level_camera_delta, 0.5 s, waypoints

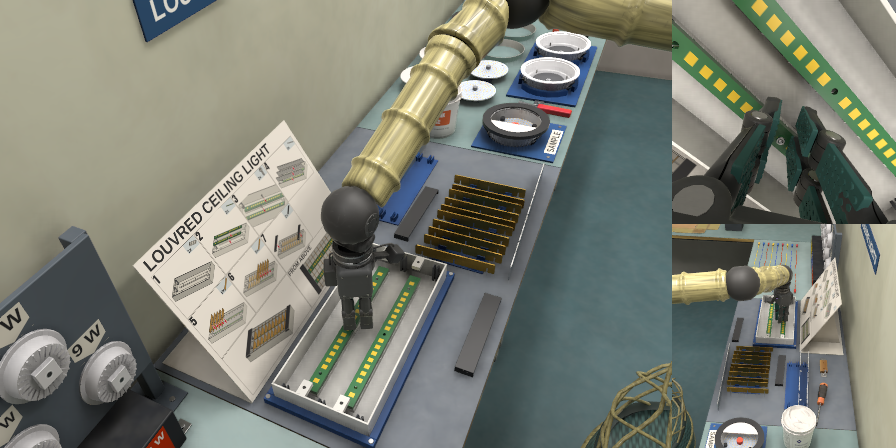R -23 774 635, 0 100 0, 3 0 -100, 17. Camera 812, -5 66 75, 100 8 0

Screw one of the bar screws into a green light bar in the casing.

R499500505500454500500
